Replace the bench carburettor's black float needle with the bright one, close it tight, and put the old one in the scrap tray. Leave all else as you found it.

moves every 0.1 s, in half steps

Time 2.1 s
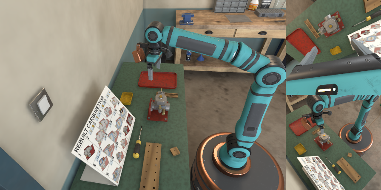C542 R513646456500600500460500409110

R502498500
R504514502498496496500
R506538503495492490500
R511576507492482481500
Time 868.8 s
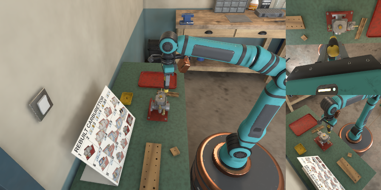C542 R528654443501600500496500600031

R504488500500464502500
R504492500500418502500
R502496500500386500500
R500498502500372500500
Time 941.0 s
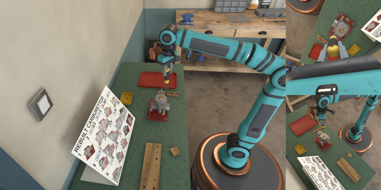C542 R531652462501600500429501429031

R502498498500366500500
R502498498500376500500
R502496498498396500500
R502500498498426500500
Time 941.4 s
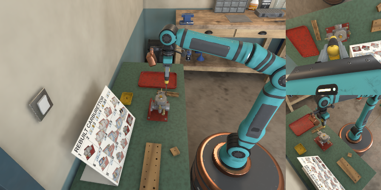C542 R531652462500600500493500400031

R502504500498458500500
R502506500
hold
hold
R500496500
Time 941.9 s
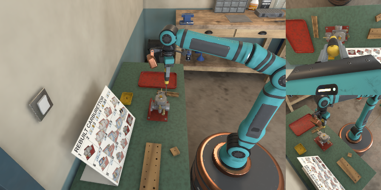C542 R531653462500600500506500400031

R500492500
R500496500
R502502498
hold
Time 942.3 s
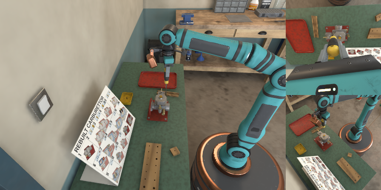C542 R530653462500600500505500400031

hold
hold
R504498500502544500500
R504498500502590500500
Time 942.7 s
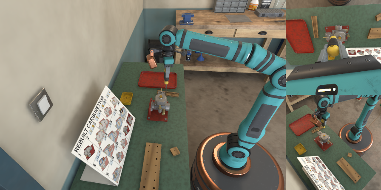C542 R530654462500600500501500400031

R504500502502626500500
R504498502500632500500
R504498502500634500500
R504498500502634500500
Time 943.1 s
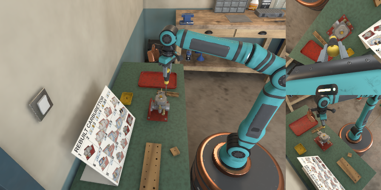C542 R531654462500600500431500428031

R504498498502636500500
R502498498502636500500
R502498500500634500500
R502498500500634500500
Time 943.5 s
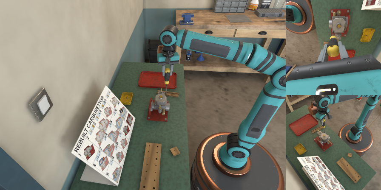C542 R531654462500600501400500492031

R504498500500634500500
R504498498502636500500
R504498498500636500500
R502498498500634500500
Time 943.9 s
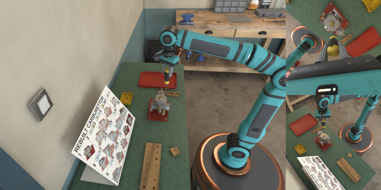C542 R531654462500600501433500574031

R502498500500634500500
R502496498500606500500
R502490500500564500500
R502488500500500500500
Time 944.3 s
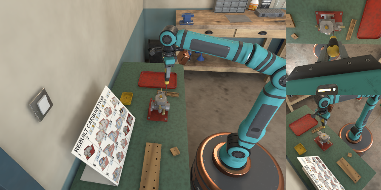C542 R531653462501600500492500600031

R502490500500444500500
R502494500500400500500
R502498500500378500500
R502498500500370500500
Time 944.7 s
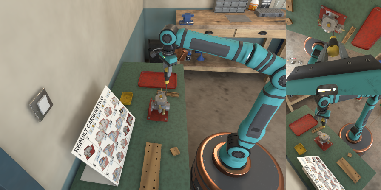C542 R531652462501600500449500586031

R502498500500368500500
R500498500500368500500
R500496500500368500500
R500498500500368500500
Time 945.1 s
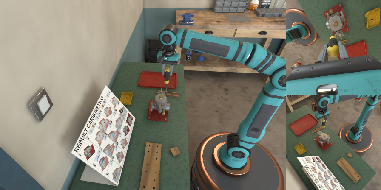C542 R531652462501600501403500523031

R502498500500366500500
R502498500498366500500
R502496500498366500500
R502496498498366500500
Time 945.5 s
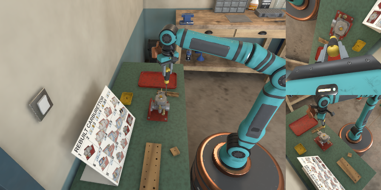C542 R531652462500600500416501446031

R502498498500366500500
R502498498500366500500
R502498498500376500500
R502496498498396500500
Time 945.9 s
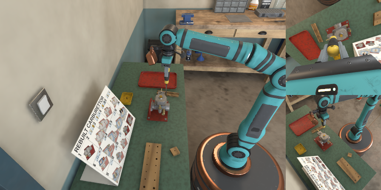C542 R531653462500600501481501402031

R502498498498426500500
R502504500498460500500
R502506500500484500500
R502504500
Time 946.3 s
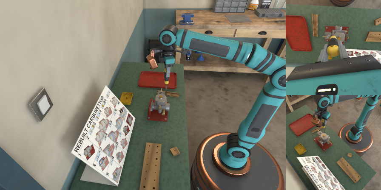C542 R531653462500600500514500401031

hold
R502498500
hold
hold
R502498500500544500500
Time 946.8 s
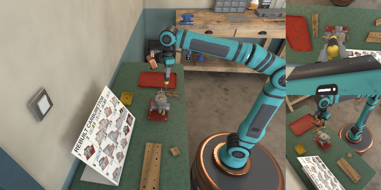C542 R531654462500600500514500401031

R502498500500590500500
R502498500500626500500
R502498500500632500500
R504498500502632500500
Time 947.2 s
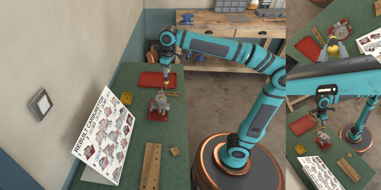C542 R531654462500600500446500416031

R504498500502634500500
R504498500502634500500
R504498500500634500500
R504498500500634500500
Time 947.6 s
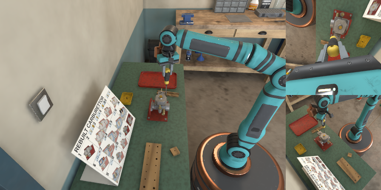C542 R531654462500600500402500481031

R504498498502634500500
R502498498502634500500
R502498498502634500500
R502498500500634500500
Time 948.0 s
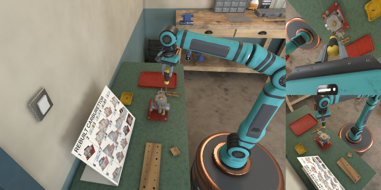C542 R531654462500600500419500559031

R504498500500634500500
R504498500500634500500
R502498498502634500500
R502498498502620500500
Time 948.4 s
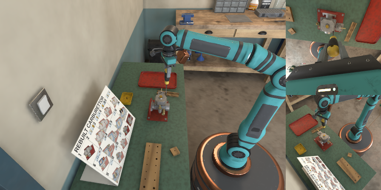C542 R531654462500600500486500599031

R502492498502580500500
R502488500500526500500
R502488502500464500500
R502492502498418500500
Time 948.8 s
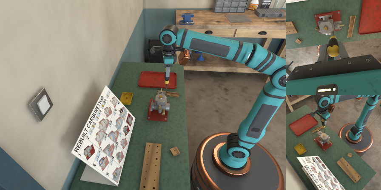C542 R531652462501600500498500600031

R502498500500386500500
R502498500500374500500
R502498500500368500500
R502498500500368500500
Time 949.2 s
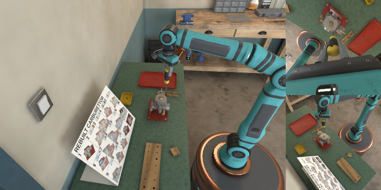C542 R531653462501600500430500571031

R502498500500366500500
R502498500500366500500
R500496500500366500500
R500496500500368500500
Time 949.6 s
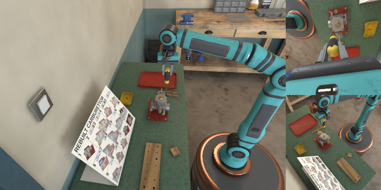C542 R531653462501600501400501498031

R500496500498368500500
R502498498498368500500
R502498500498366500500
R502498498500366500500
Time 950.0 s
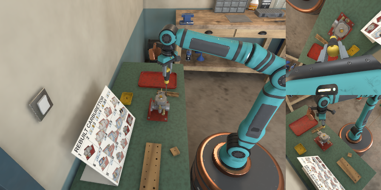C542 R531653462501600500432501427031

R502498498500370500500
R502498498500388500500
R502498500498410500500
R502502500498446500500
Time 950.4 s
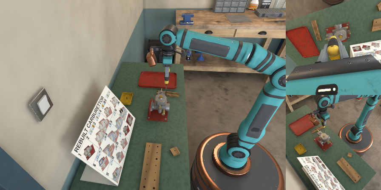C542 R531653462500600500490500400031

R502504500
R502506498500494500500
hold
hold
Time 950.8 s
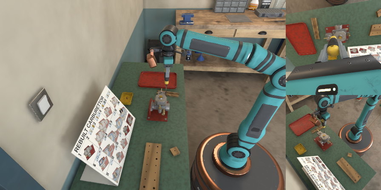C542 R531653462500600500497500400031

hold
R500496500
R500492500
R500496500
R502502500
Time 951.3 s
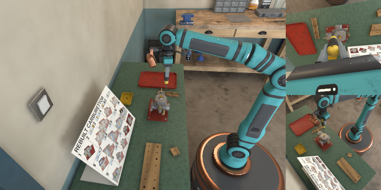C542 R530653462500600500497500400031

hold
hold
hold
hold
R504498500500542500500
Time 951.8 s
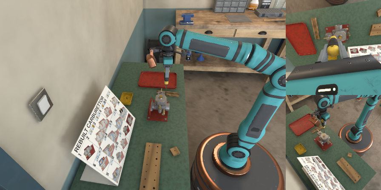C542 R530654462500600500496500400031

R504500500500584502500
R504500500500618502500
R502498500500626500500
R502498500500626500500
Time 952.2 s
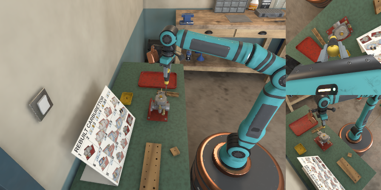C542 R531654462500600500442500418031

R502498500500626500500
R504498500502626500500
R504498498502628500500
R502498498500628500500
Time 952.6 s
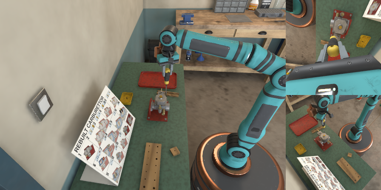C542 R531654462500600500402500482031

R504498498500628500500
R502498500500626500500
R502498500500620500500
R502494498500584500500
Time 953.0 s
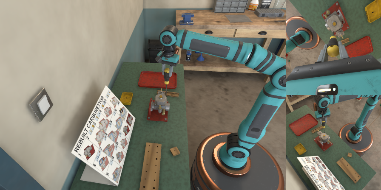C542 R531654462501600500416500554031

R502490498500538502500
R502488498500474502500
R502490500500426500500
R502496502500390500500
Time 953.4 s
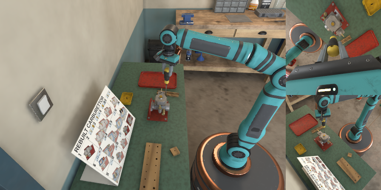C542 R531653462500600500416500555031

R500498500500374500500
R502498500500368500500
R502496498500368500500
R502498500500368500500
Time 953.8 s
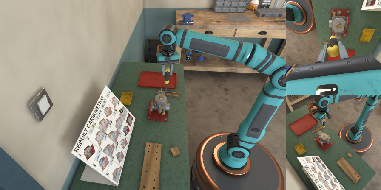C542 R531653462501600500402501481031

R500498500498368500500
R500498500498366500500
R500498498498366500500
R502498498500366500500
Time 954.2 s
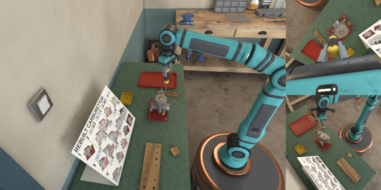C542 R531653462501600500446500416031

R502498498500366500500
R502496498500366500500
R502496498498366500500
R504496498498368500500
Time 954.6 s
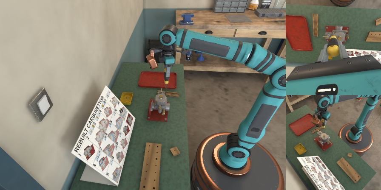C542 R530653462500600501524500403031

R504498498498384500500
R504498500500406500500
R502502500500440500500
R502506500500470500500
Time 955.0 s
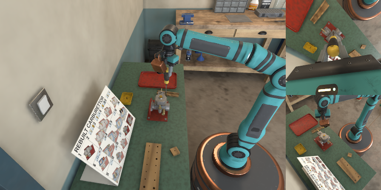C542 R531653462500600500575500434031

hold
R502502498500498500500
hold
hold
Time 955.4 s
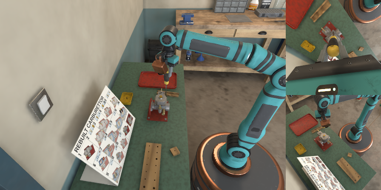C542 R531654462500600500578500437031

hold
R502498500500544500500
R502498502500590500500
R502498502500626500500
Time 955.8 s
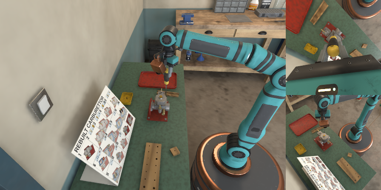C542 R531654462500600500563500422031

R502498502500634500500
R502498500502634500500
R502498500502636500500
R502498500502636500500
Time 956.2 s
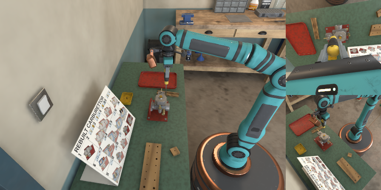C542 R530654462500600500487500401031

R504498500500636500500
R504498500500636500500
R504498500500636500500
R502498500500638500500
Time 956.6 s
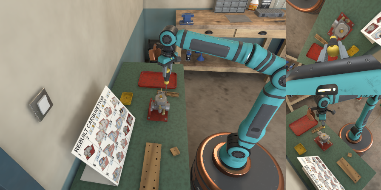C542 R531654462500600500419500441031

R502498500500630500500
R502498500500594500500
hold
R502498498500518500500
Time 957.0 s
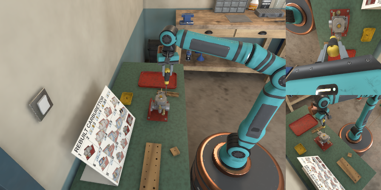C542 R531654462500600500400500495031

hold
hold
R502498500500496500500
R502494500500490500500
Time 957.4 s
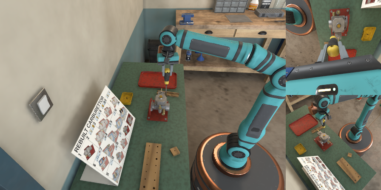C542 R531654462500600500400500495031

R502486500500488500500
R502474500500486500500
R502462500500452500500
R502454500500412500500
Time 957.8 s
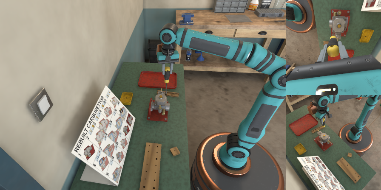C542 R531651462501600500401501484031

R502448498500378500500
R500448496498368500500
R491460487498364500500
R477478476498362500500
